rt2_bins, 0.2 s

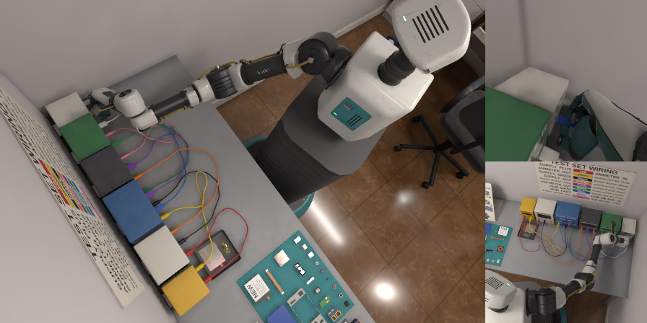R 476 -689 35, 39 -16 -91, -25 -97 7, 4, tips 18 33 107, 18 59 108, 6 45 63, -10 43 55, -22 42 51. Base. Camera 661 -114 1118, -34 -5 -94, -61 77 18

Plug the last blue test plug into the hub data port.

0 129 127 127 128 127 128 255 128 128 128 128 128 128 128 128 128 128 128 128 128 128 128 128 128 128
